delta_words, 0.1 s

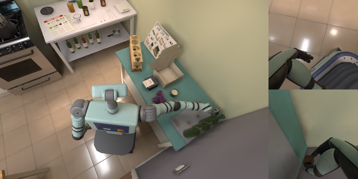R 817 1174 303, 35 81 -47, 91 -17 38, 9, tips 13 24 104, 13 55 105, 5 37 57. L -368 1568 265, 78 62 6, 62 -78 -8, 81, tips 13 10 103, 18 -89 104, 3 -90 105. Base. Camera 2036, 4 90 43, 100 -4 0

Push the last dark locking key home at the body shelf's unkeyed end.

R up 13 tipaway 0 close 9t501507499i501494499m500500497 L right 0t500500500i500500500m500500500 B500500500
